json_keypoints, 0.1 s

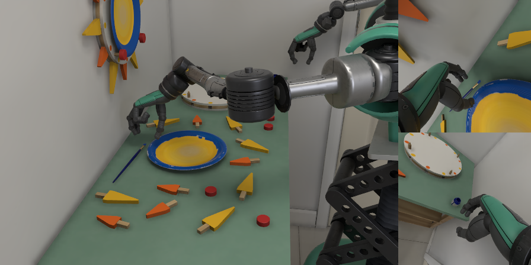R 399 -424 102, 0 0 -100, 100 9 0, 34, tips 15 22 124, 24 72 126, 7 71 125, -10 40 66, -21 39 60. L 660 264 56, 3 30 -95, -99 -10 -6, 51, tips 15 -14 124, 24 -79 125, 6 -79 125, -10 -40 66, -21 -39 60. Base. Camera 18 1131 603, 42 -78 -46, -89 -46 -3
{"right": {"points": [399.5, -423.5, 222.3, 372.4, -426.5, 102.4, 426.4, -421.4, 102.3], "thumb": [14.7, 22.4, 124.1], "index": [23.9, 71.7, 125.6], "middle": [6.7, 71.4, 125.3], "ring": [-9.8, 40.1, 66.2], "little": [-21.0, 38.8, 59.6]}, "left": {"points": [656.4, 227.4, 170.4, 624.6, 260.2, 54.0, 694.7, 267.6, 58.4], "thumb": [15.1, -13.8, 124.2], "index": [23.8, -79.5, 125.2], "middle": [6.4, -79.4, 125.4], "ring": [-9.9, -40.5, 66.1], "little": [-21.1, -39.4, 59.6]}, "base": [0.0, 0.0, 0.000]}

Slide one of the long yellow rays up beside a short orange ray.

{"right": {"points": [399.3, -423.7, 222.2, 372.3, -426.6, 102.2, 426.2, -421.6, 102.2], "index": [23.1, 72.1, 125.1], "middle": [6.7, 71.3, 125.3], "ring": [-9.9, 40.2, 65.4], "little": [-21.1, 39.3, 59.2]}, "left": {"points": [662.4, 185.9, 170.4, 638.6, 227.7, 54.9, 709.3, 222.4, 60.3], "thumb": [15.3, -13.5, 124.3], "index": [23.9, -79.3, 125.2], "middle": [6.3, -78.8, 125.3], "ring": [-9.9, -40.5, 65.4], "little": [-20.9, -39.5, 59.0]}, "base": [0.0, -0.2, 0.000]}
